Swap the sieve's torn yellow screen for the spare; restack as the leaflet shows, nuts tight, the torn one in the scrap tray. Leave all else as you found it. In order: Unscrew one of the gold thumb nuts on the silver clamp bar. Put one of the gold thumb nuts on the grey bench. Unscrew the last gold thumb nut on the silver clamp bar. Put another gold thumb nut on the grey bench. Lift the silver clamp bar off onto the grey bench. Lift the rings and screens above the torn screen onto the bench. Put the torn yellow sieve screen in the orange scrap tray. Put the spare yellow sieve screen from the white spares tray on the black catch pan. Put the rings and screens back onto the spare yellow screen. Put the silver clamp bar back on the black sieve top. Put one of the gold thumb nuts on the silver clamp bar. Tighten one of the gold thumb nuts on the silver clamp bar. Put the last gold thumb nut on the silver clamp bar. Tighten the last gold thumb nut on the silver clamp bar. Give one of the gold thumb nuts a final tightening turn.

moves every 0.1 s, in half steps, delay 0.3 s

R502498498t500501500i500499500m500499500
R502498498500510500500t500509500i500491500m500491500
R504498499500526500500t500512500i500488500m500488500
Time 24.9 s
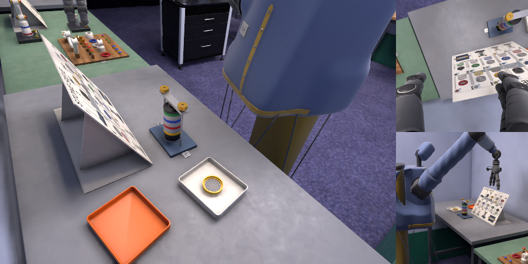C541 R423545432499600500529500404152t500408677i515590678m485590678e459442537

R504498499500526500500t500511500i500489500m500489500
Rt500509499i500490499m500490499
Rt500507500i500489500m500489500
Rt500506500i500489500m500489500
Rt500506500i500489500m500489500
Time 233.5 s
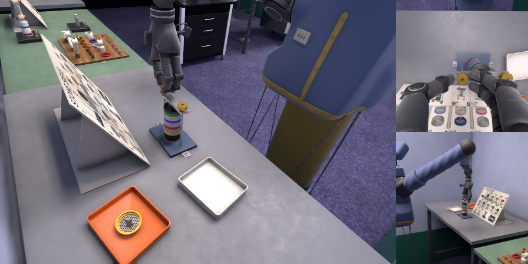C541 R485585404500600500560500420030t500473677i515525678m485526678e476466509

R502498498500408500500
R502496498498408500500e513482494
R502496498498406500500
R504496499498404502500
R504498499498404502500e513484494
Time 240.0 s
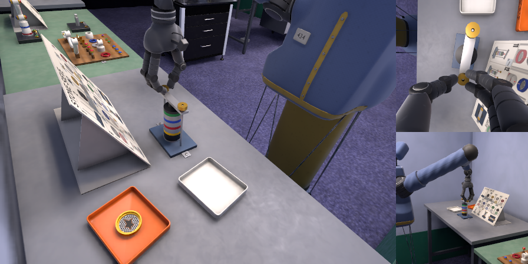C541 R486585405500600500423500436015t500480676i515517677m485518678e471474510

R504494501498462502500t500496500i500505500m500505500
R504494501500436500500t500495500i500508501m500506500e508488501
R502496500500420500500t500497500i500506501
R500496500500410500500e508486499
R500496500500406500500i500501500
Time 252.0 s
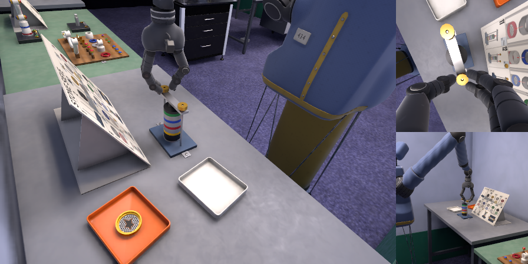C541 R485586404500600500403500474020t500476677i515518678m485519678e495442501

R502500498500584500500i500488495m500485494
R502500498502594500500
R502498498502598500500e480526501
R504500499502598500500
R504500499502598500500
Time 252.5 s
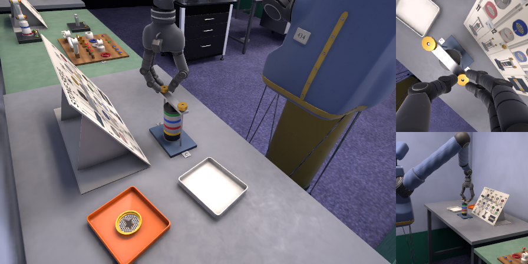C541 R485586404500600499404501527016t500479676i515517677m485518678e486451505

R504500499502598500500e481526503
R504500499500598502500
R504500499500598502500e483524504
R504500499502598500500
R504500499502596498500
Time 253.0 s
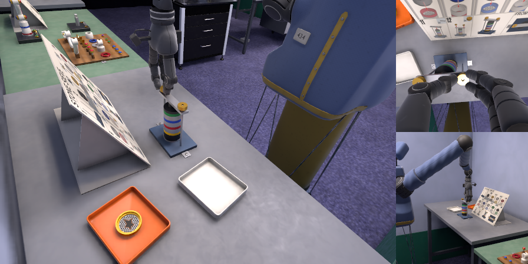C541 R485586404500600500465500594016t500480676i515517677m485518678e481458507

R504500499500596500500e483524504
R504500499500596500500
R504500499502592500500e486522500
R504500499502592500500
R505500497502594500500e486524500
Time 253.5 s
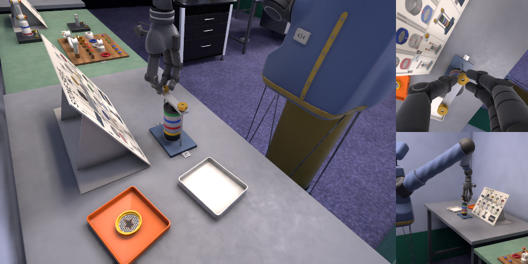C541 R485586404500600499555501584016t500480676i515517677m485518678e477463508

R505500497500594500500
R504500499500592500500e487522504
R505500497500594500500
R505500497500594500500e488522500
R505500497500592498500
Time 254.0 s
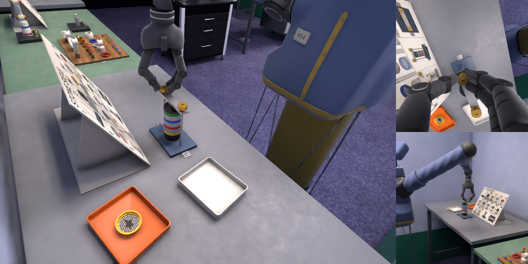C541 R484586404499600500600501510016t500480676i515517677m485518678e474469509

R505500497500592498500e488522500
R505500497500592500500
R505500497502592500500e490518501
R505500497500592500500
R505500497500594500500
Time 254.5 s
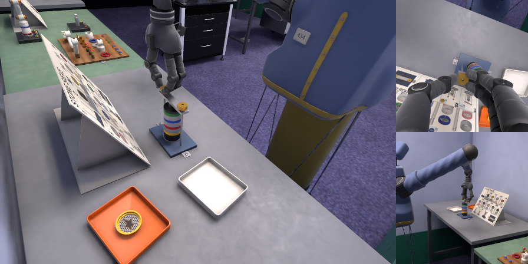C541 R485586405500600500570500429016t500479676i515517677m485518678e471473510

R504500499500594500500t500518493i500490497m500487495e490520503
R504500499500594500500
R505500497500594500500e492518503
R504500499500592500500
R504500499500580500500e506488499
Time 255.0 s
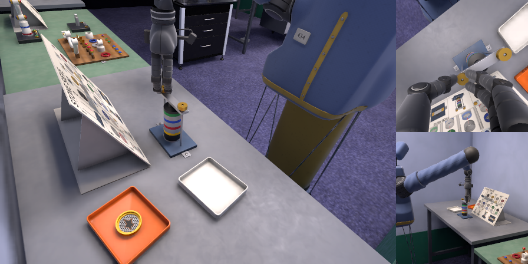C541 R485586405500600500489500401016t500479676i515516677m485518677e469478510

R505500497500564500500t500515495i500491497m500488496e525450497
R504500499500540502500t500506498i500496499m500495499e523458497
Rt500499500i500501500m500501500
R502498498t500498500i500502500m500501500
R502496498500496500500t500497500i500503500m500502500
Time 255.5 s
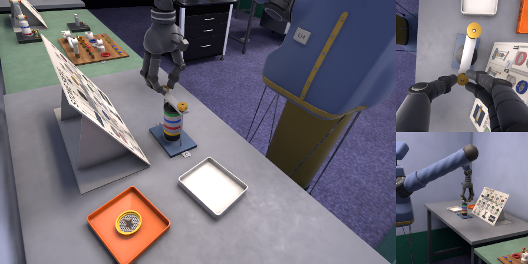C541 R485586404500600500425500434016t500479676i515516677m485518678e470474510

R504494501500472500500t500496500i500504500m500504500
R504492501500442500500i500504500e506490503
R502494500500422500500i500504500m500504500e508484501
R502496500500412500500i500504500
R502496500500408500500m500502500e508486501
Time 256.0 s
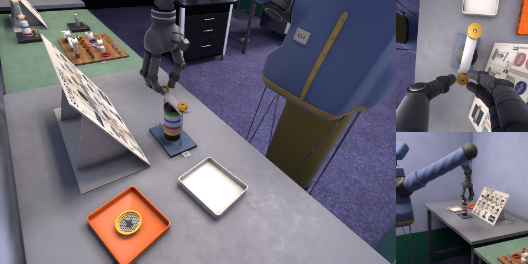C541 R485585404500600500433500426024t500475676i515520678m485522678e472472510

R500498500498406500500
R500496498498408500500e510484499
R502498500500408500500i500501500
R502496498500408500500e511484495
R500496498500406500500
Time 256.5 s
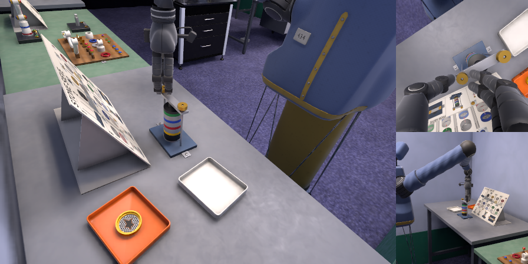C541 R485585405500600500512500401029t500473676i515525678m485525678e475467510

R502496498498406500500e510484497
R502498498498408500500
R502498498500408502500
R502498498500406502500e513482492
R502496498498404500500
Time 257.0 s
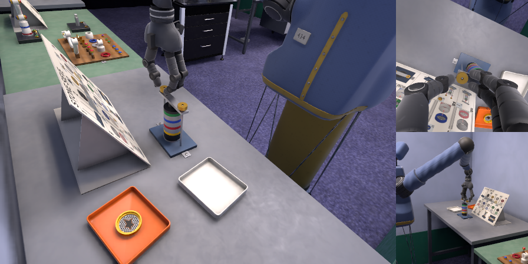C541 R485585404500600500585500447030t500473676i515525678m485525678e478462508

R504496499498402500500e515482496
R504498499500404500500
R505496497500404500500e516480490
R503496496498402500500
R502496498498402502500e517480494
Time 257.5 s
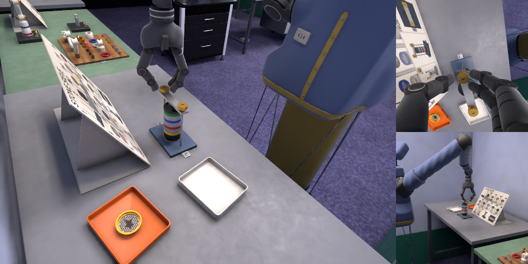C541 R485585404500600500594500535030t500473676i515525678m485525678e482456507

R504498501498404502500
R506496499500404500500e520480491
R504498501500402500500
R504496499498402500500e517480492
R504496501498404500500
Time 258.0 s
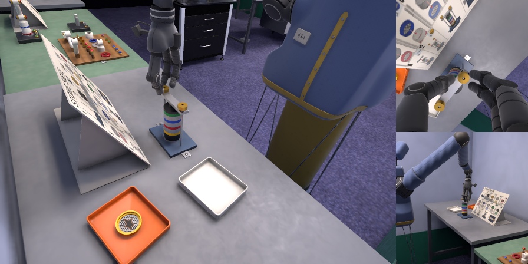C541 R485585404500600500527500596030t500473676i515525678m485525678e488450504

R506496501500404502500
R504498501500402502500e522480489
R502498500500402500500
R504500501500402500500e520482489
R504502503498402500500
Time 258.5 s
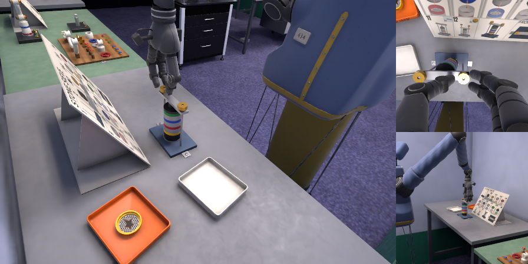C541 R486585404500600500439500579030t500473676i515525678m485525678e494444501

R504500501498404500500t500501500i500499500m500498500e520484487
R502500500500416500500t500504500i500496500m500495500e498502498
R502500500500432500500e463534517
R502500502500458500500t500504500i500496500m500495500e452542521
Rt500504500i500496500m500495500e466532513
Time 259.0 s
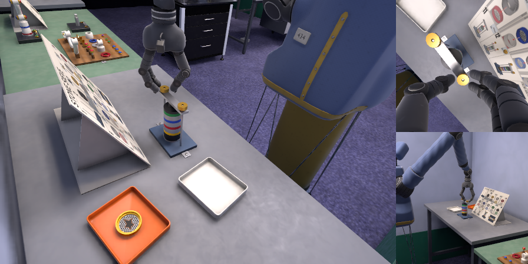C541 R486586404500600500400500499029t500474676i515525678m485525678e500437498

R504498499500500500500t500504500i500496500m500495500
Rt500499500i500496500m500495500
Ri500496500m500500499
Ri500496500m500500499
Ri500496500
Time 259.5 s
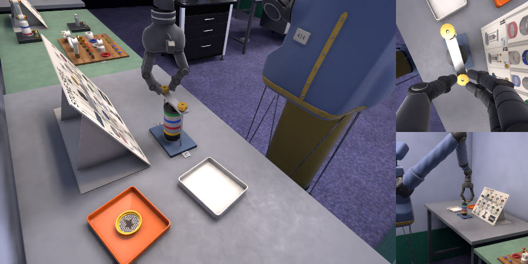C541 R486586404500600500403500474018t500478677i515519678m485519679e493444502

R504498499500522500500t500505499i500498499m500495499e468532510
R504498499502552500500t500512496i500493497m500489497e436568523
R502500500502576500500t500517494i500489495m500484495e439570519
R502500500502590500500t500517493i500488495m500483494
R504498499502594500500t500519492i500487495m500483493
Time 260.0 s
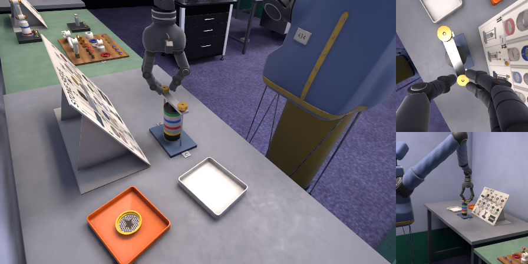C541 R486586404500600500401500486017t500478676i515516678m485520679e491446503

R504498499500594500500e481526503
R504498499500594500500t500519492i500486495m500482493
R504498501502594500500
R504500501502594500500e484524500
R504500499502594502500
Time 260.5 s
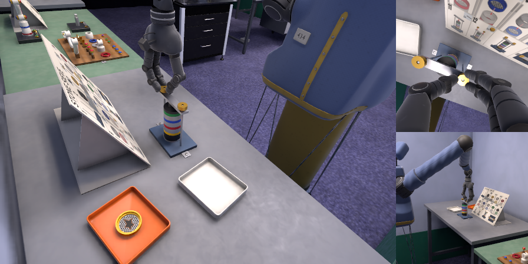C541 R485586404500600500424500565014t500480676i515515677m485518678e481458507

R506498499502594502500
R506500499500594500500e485524504
R506500499500594500500
R506498499502592500500
R506500499502588498500e494508499
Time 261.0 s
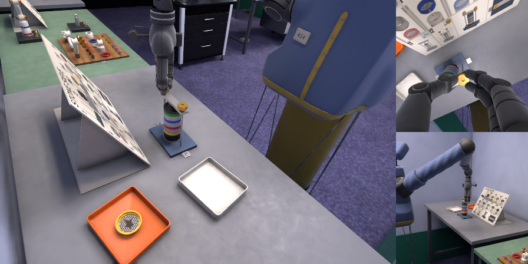C541 R485586404499600500504500600013t500481675i515515677m485518678e477464508

R506500499500586500500
R506498499500590500500e492514503
R506500499500594500500
R507500497500594500500
R507500497500592500500e488522500
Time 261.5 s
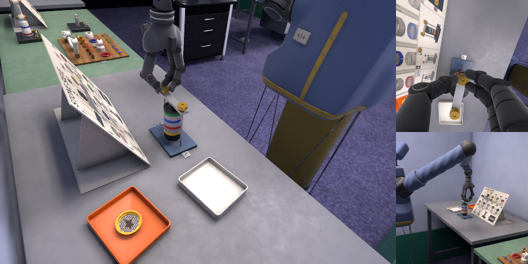C541 R484586404499600500579501562013t500480676i515515677m485518678e475467509

R505500497500580498500
R505500497500564498500
R505500497500536500500
R505500495500512500500
hold
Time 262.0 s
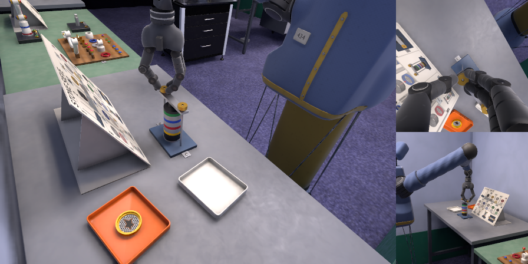C541 R484586405500600500599500484013t500480676i515514677m485518678e472471510

R505500495500500500500
hold
R505498495500502500500t500521491i500486494m500481492
R505498497500520500500t500522490i500485493m500480491e502496502
R503500496500540500500e512478502
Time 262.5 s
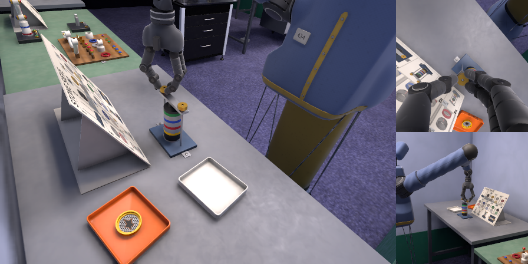C541 R485586405500600500596500473013t500480676i515514677m485517678e472473509

R503498496500550500500e510482501
R503498496500552500500
R503500496498552500500
R503500496498552500500e491514507
R503500496500552500500
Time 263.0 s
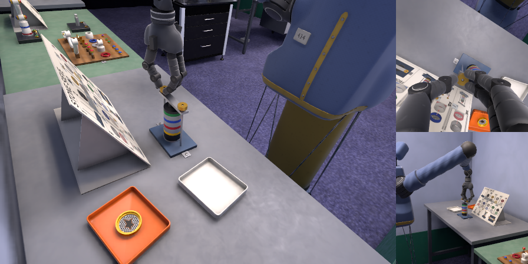C541 R485586405500600501584501446013t500480676i515514677m485517678e474469509

R503500496500552500500
R501500496500534500500
hold
hold
R500500498498524500500
